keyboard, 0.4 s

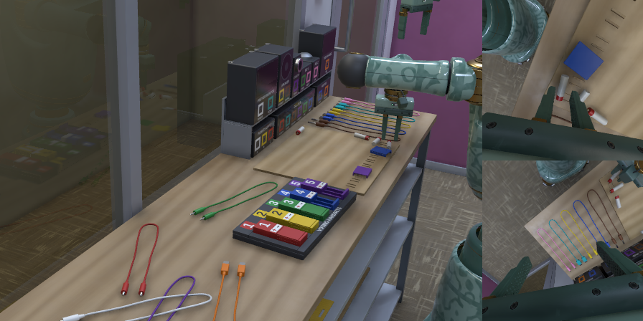R 575 445 2094, 0 100 0, -76 0 -65, 110. L 483 708 1844, 0 100 -1, -98 1 21, 25. Base. Camera 1555, 2 40 92, 100 -4 0

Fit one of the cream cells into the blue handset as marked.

L> d1 f11 w1 e1
